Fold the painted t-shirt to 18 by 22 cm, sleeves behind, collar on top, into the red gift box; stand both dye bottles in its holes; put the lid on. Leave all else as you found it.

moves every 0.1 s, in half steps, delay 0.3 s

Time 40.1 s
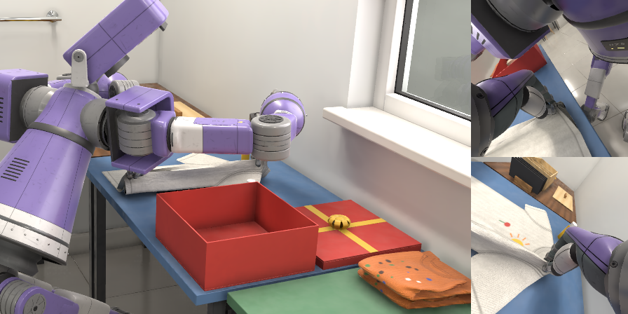C519 R525673761500600500464500593000t515536625i521550626m505552626r488547622e527627666 L440673718500600500455500589000t515463625i521448626m506449626r487453622e385637798

R490474520 L490474520
R490472522 L488472520
R490470524 L488472522
R490470524 L488470524
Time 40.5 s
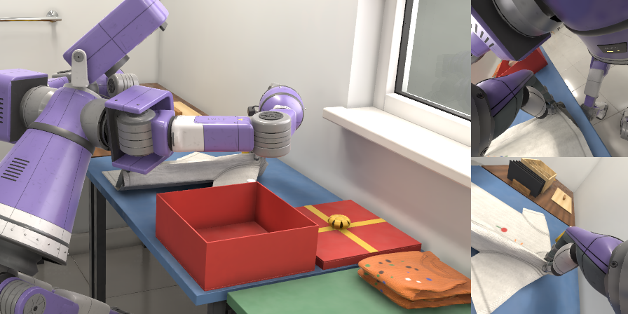C519 R523668764500600500463500593000t515536625i521550626m505552626r488547622e528625670 L438668722500600500455500589000t515463625i521448626m506449626r487453622e381635799

R488468526 L488468524
R488468524 L486468524
R488468524 L486468522
R488466524 L488468524
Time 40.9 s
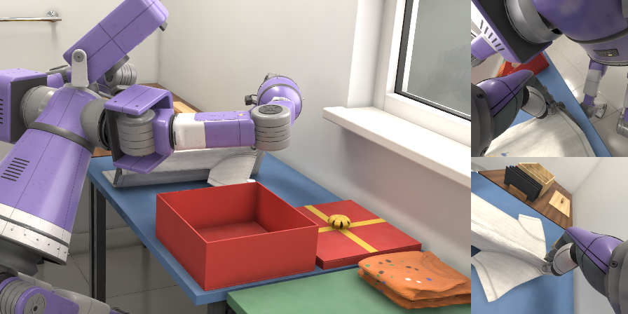C519 R520661770500600500464500593000t515536625i521550626m505552626r488547622e528622675 L436661727500600500455500589000t515463625i521448626m506449626r487453622e376632800

R490468524 L488470524e478480500
R490470522 L488472522
R490474522 L490474518
R492476520 L490476518
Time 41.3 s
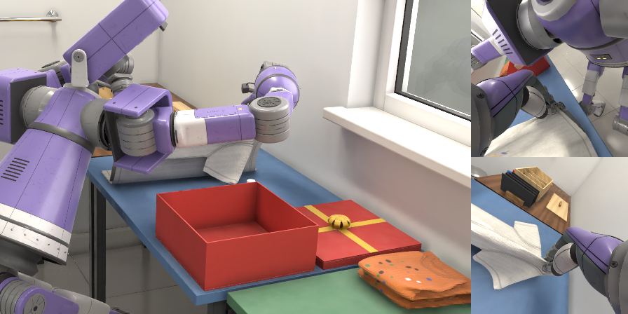C519 R518655775500600500464500593000t515536625i521550626m505552626r488547622e527619681 L433655732500600500455500589000t515463625i521448626m506449626r487453622e371629800

R492478518 L492478516
R494482512 L492482512
R496490506 L496490508
hold
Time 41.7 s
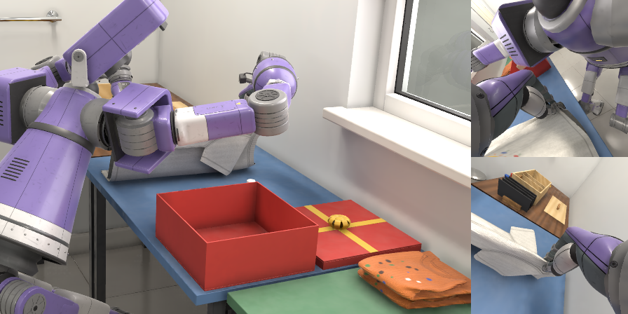C519 R516649779500600500464500593000t515536625i521550626m505552626r488547622e526616685 L431649736500600500455500589000t515463625i521448626m506449626r487453622e368627800

hold
hold
hold
hold
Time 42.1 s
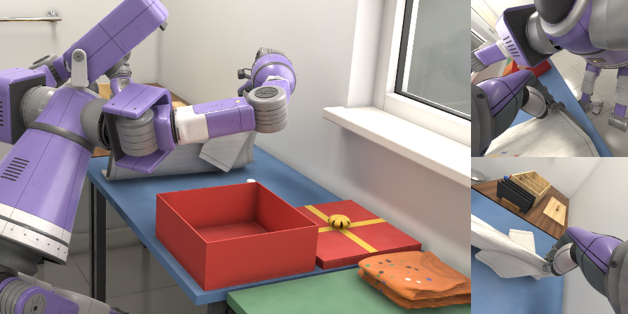C519 R515648780500600500464500593000t515536625i521550626m505552626r488547622e526616686 L430648737500600500455500589000t515463625i521448626m506449626r487453622e367627800

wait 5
R504506498 L502508496500500502500
R508514496 L506514494498500506500
R510518492 L510516492496500506500
R510518490 L512518492496500506500
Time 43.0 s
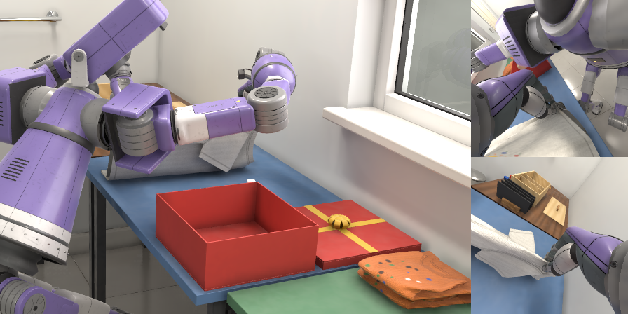C519 R516648779500600500464500593000t515536625i521550626m505552626r488547622e526616686 L431649737500600500455500589000t515463625i521448626m506449626r487453622e368627800

R510514488 L510516490498500506500
R512512488 L512514488498500506500
R512512486502500500500 L512510486498500506500
R512510484504498502500 L512510482500500506500
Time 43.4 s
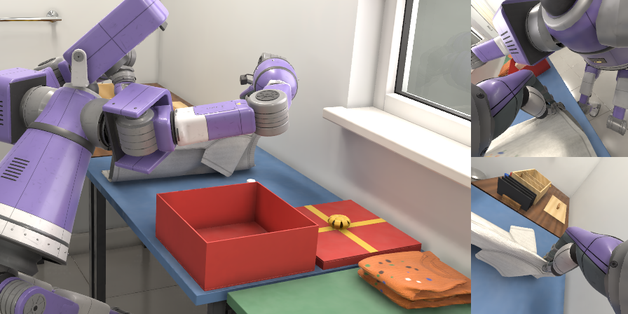C519 R518652777500600500464500593000t515536625i521550626m505552626r488547622e526617684 L433652735495600498455500589000t515463625i521448626m506449626r487453622e371629800

R514508480504498502500 L514508480500500506500
R516508476504500502500 L516508478500500506500
R516508476504500502500 L514506478500500504500
R514508478506500502500 L514508478500500504500
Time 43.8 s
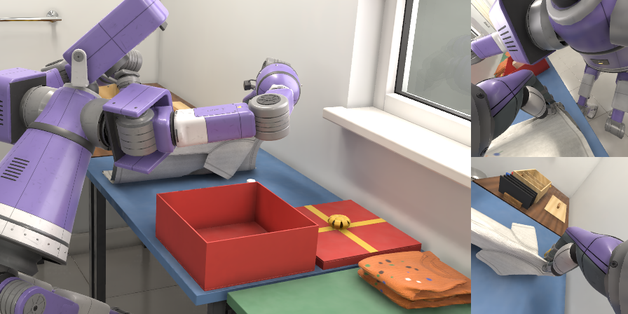C519 R520654774499600502463497593000t515536625i521550626m505552626r488547622e527619679 L435654731490599497455498589000t515463625i521448626m506449626r487453622e377629800

R514508478506500502500 L514510478500500506500e528492494
R514510478504500502500 L514510478500500506500
R514514480504500504500 L514512480500500506500
R514516480506500504500 L512516482500502504500
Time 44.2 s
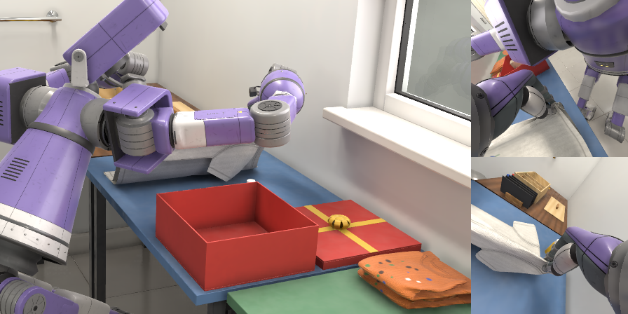C519 R523656769497600506463493593000t515536625i521551626m505552626r488547622e527622673 L438656727487599497455497589000t515463625i521448626m506449626r487453622e384628798

R514518480506500502500 L512520482500502504500
R514518480506500502500 L512520482502500504500
R512522482506500504500 L512520480502500506500
R512524482506500504500 L512520482500500506500
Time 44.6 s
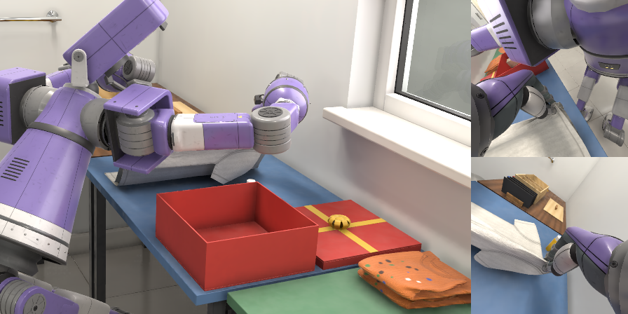C519 R526659765495599510463489592000t515536625i521551626m505552626r488547622e527624667 L441659723483598497456495590000t515463625i521448626m506449626r487453622e390628797

R514524482506500502500 L514522482500500506500
R512522482506500502500 L512524482
R512522484506500504500 L512524484502500502500
R512524484506500504500 L510524486502500502500
